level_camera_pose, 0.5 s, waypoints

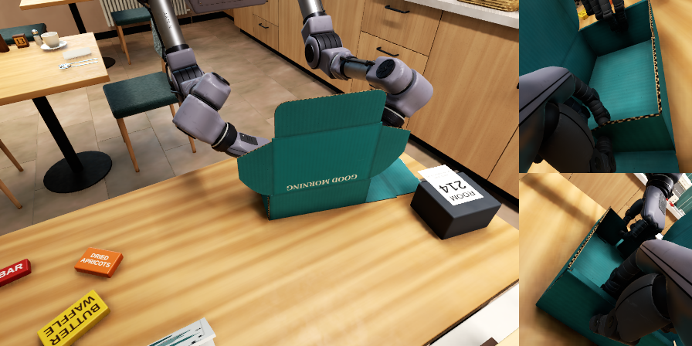R -15 506 575, 15 99 -4, 97 -14 19, 8, tips 15 33 125, 21 56 126, 5 56 126, -11 40 66, -27 38 59. L 214 525 617, -12 99 6, 78 6 62, 0, tips 13 -37 109, 21 -49 109, 5 -45 62, -12 -43 56, -28 -40 50. Base. Camera 567, -3 66 75, 100 4 0
R496627394515599496597486519008t500500500i500500500m500500500r500500500l500500500 L554631404488599506578506562000t500500500i500500500m500500500r500500500l500500500 B500500500

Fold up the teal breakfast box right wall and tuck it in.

R495627394515599497597486521000t504532487i499485493m500487492r500500495l500500497 L552633406487599508577505563000t511481489i499517485m500500501l500500501
